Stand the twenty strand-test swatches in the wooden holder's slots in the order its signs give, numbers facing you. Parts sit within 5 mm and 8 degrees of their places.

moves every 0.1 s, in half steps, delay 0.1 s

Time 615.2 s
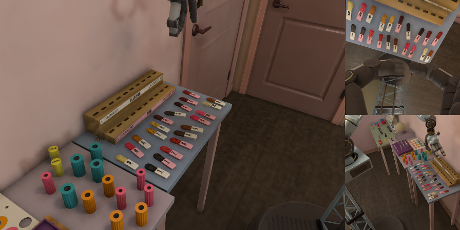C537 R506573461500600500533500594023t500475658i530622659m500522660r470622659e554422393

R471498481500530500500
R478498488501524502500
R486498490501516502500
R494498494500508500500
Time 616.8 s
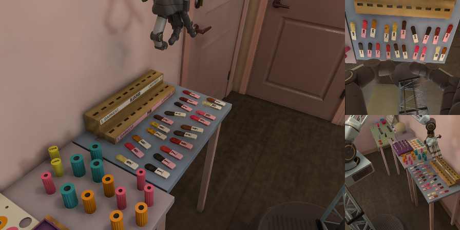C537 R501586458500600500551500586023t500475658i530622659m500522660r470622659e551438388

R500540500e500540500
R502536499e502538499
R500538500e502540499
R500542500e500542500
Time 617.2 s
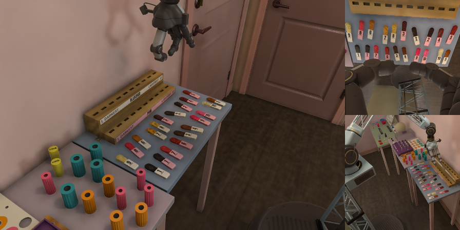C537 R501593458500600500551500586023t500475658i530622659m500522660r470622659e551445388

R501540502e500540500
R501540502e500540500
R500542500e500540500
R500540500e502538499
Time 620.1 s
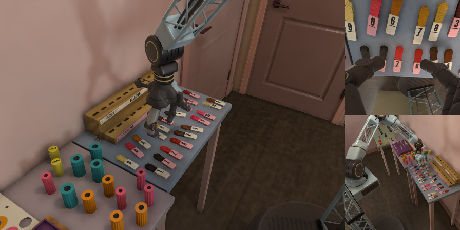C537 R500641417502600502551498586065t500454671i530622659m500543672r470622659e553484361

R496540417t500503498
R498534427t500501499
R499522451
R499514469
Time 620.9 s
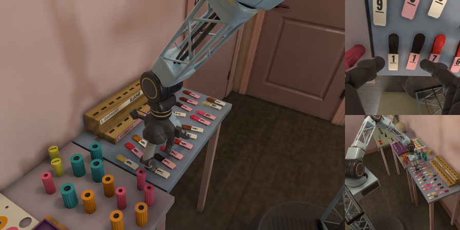C537 R499650397502600503551497586063t500456669i530622659m500543672r470622659e554490350

R503504505502502499500
R506508510505502497500
R512512516508500495500
R516516518512500492500
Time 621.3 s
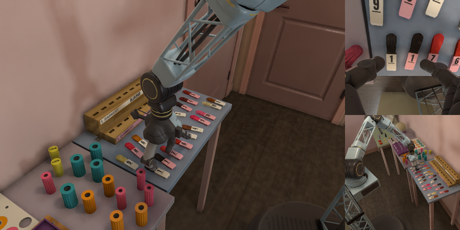C537 R500651399503600505552494585063t500456669i530622659m500543672r470622659e554492348

R515514519510500494500
R510512512507500496500
R504510507
R501510502
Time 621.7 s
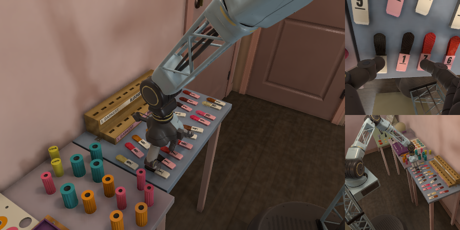C537 R503654402507599511551487585063t500456669i530622659m500543672r470622659e554497345

R500508500
hold
R504506500e502510489
R509506496t500499501e505508485
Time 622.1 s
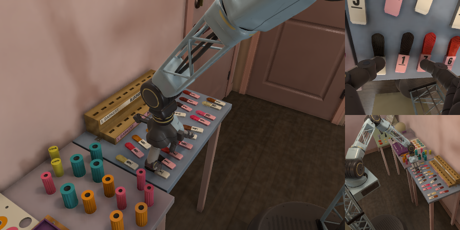C537 R503655402507599511551487585063t500456669i530622659m500543672r470622659e554498345

R520506490t500498501e507500486
R526504488e509494487
R524504489t500497502e507496488
R516504492e505500490
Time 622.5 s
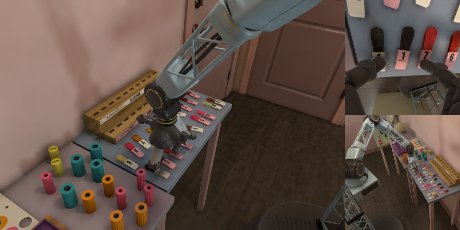C537 R507655401506599511552487585063t500456669i530622659m500543672r470622659e556496343

R508502495e503502491
R505500497t500497501e503504491
R502490499e506498491
R502480499e509490492
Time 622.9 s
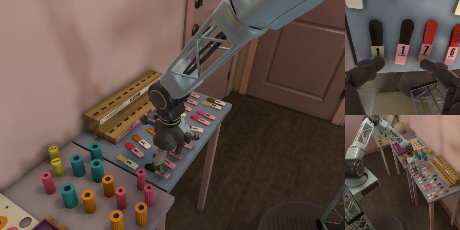C537 R508655400507599511552487585064t500455670i530622659m500543672r470622659e556495342

R500476500t500501500e508484495
R500478500
R501486502
Rt500501499
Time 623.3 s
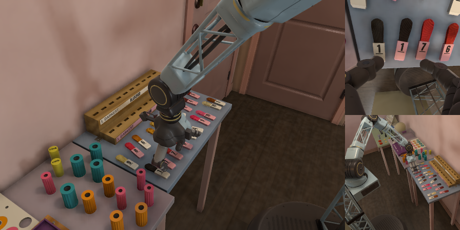C537 R508650400507599511551487585065t500454671i530622659m500543672r470622659e558492341

hold
hold
R499502498t500504494i500502498m500496495r500502498
R497502495t500507489m500493489
R495504492499500503500t500510489m500491489
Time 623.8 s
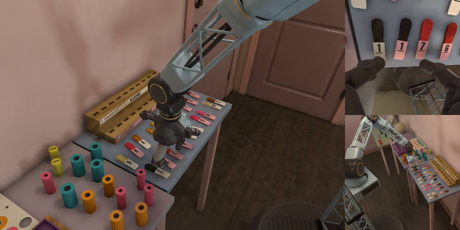C537 R508650399507599511551487585056t500459665i530622660m500538667r470622660e558492341

R494506490499500506500t500509493i500503497m500490493r500503497
R491506487497500507500m500490498
R490506485497500507500t500504499m500494499
R489508483496498505500t500503500m500495500
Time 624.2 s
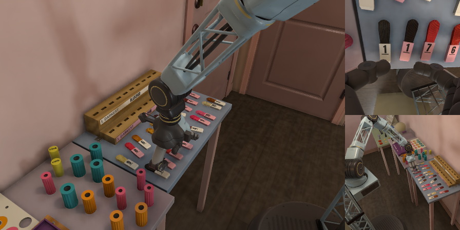C537 R506651396503599510552490585035t500468657i530621660m500527660r470621660e558491342

R489508483497498507500t500503501m500495500
R488508484497500507500t500504501
R491508482497500507500t500505501
R490508485497500507500t500503500m500498499
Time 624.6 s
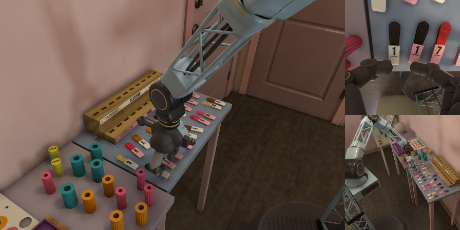C537 R503653393499600508551494586027t500472658i530621661m500523660r470621661e557490344

R492506488t500505498i500501499m500493496r500501499
R495504492498500504500t500501500i500504496m500499500r500504496
R496502493i500504496m500498500r500504496
R499500498t500501501m500503502
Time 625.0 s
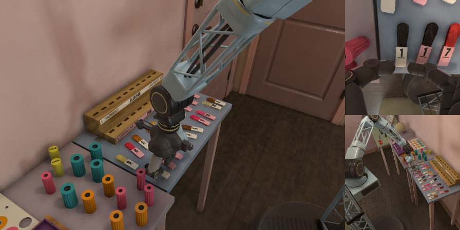C537 R502654390496600507552496586021t500475657i530620661m500519659r470620661e557490345

hold
Rt500501500
hold
Rt500499500m500502500
R498500501501498502500
R497500502504494502500
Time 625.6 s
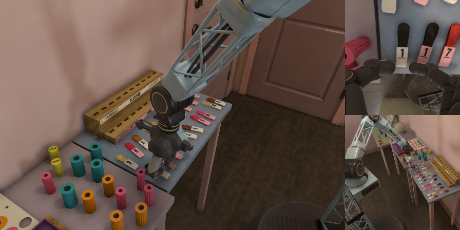C537 R502654390496600507551497586023t500475658i530620661m500522660r470620661e557490345

R493500504507488503500
R491500504508486505500
R491500504506488506500
R495498503505492504500
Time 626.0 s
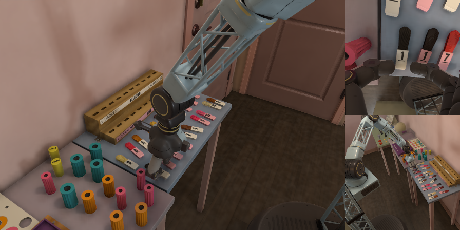C537 R500654391492599511544494589025t500475658i530620661m500523660r470620661e557489344

hold
hold
hold
hold
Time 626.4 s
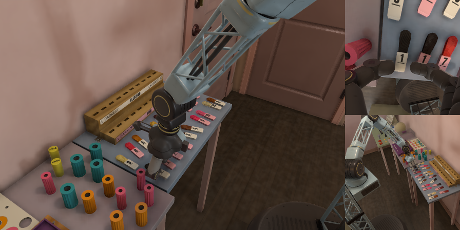C537 R500654392491599512542493590025t500475658i530620661m500523660r470620661e558489344

R500510500
R498520501
R498526501
R500524500
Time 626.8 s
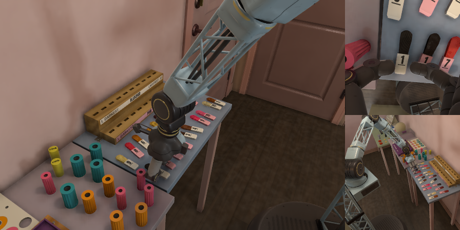C537 R500658392491599512542493590025t500475658i530620661m500523660r470620661e556492344

R500518500
R500512500
R500506500
hold
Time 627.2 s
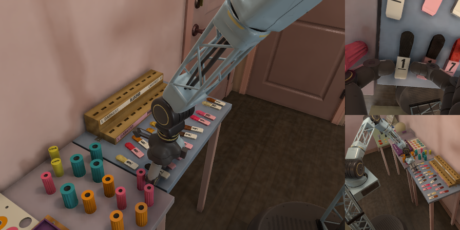C537 R500661392491599512542493590025t500475658i530620661m500523660r470620661e555494345

hold
Rt500504500m500497500
R500500500503500501500t500506500m500495500
R500500500504500500500
R499498498503500498500t500504500m500495500
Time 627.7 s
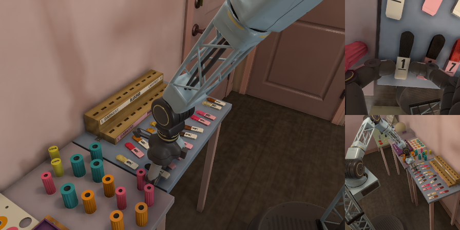C537 R500661392491599513542492590018t500479658i530620661m500520660r470620661e556495343

R500498500503500498500t500498500m500499500
R500498500503500498500t500499499i500504497m500497498r500504496
R502498499503500498500t500501498i500500499m500495497r500500499
R500496500504502500500t500505498i500495504m500492497r500496503
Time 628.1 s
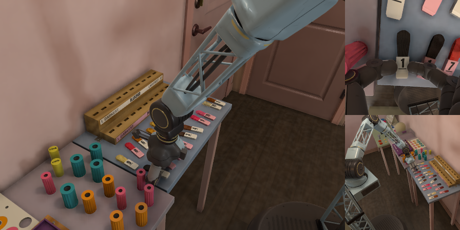C537 R499660391492599515542489590016t500479658i530621660m500518660r470619662e557497339

R503492501506502498500i500492506r500494504
R507488496506500498500i500492506m500493497r500495503
R515490493505500497500i500492506m500492496r500498502
R520496490i500492505r500501500
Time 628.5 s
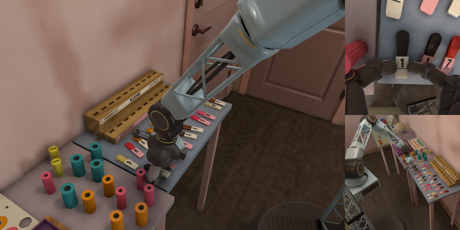C537 R500659391493598519543485589015t500479658i530613666m500517660r470607671e560498333

R519502493i500492505
R515506493i500493504
R509508496i500493504r500499500
R505506497
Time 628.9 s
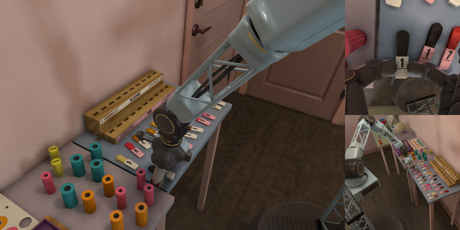C537 R504659389494598520543484589015t500479658i530604672m500517660r470608671e561498332

R502504499i500495502
hold
Ri500497501
Ri500496501
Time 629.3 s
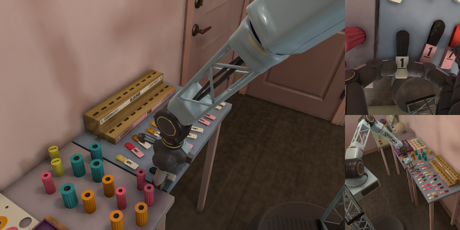C537 R504660389495598520543484589015t500479658i530595676m500517660r470601674e561498332

Rt500504498i500498501m500494497r500505497
Rt500501499i500501500m500498499r500502499
Rt500499500i500503499m500501500r500501500
hold
Rt500498500m500502500
Rt500497500i500509495m500504500r500507495
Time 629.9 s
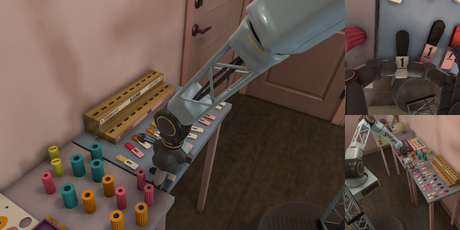C537 R504660389495598520543484589016t500478658i530598675m500518660r470602674e561498332

Rt500497500i500517490m500504500r500514491
Ri500519488r500517488
Ri500515489r500513490
Ri500511492r500509492
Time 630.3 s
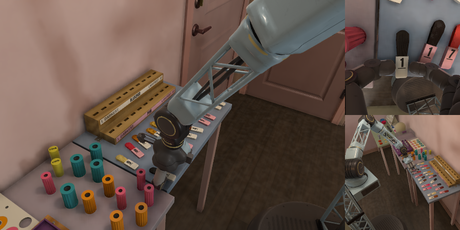C537 R504660389495598520543484589023t500476658i530615665m500522660r470617664e561498332

Ri500507494r500506495
R500498500i500504496
R498492501497500499500i500502498r500502498e499496503
R493484504490500495500
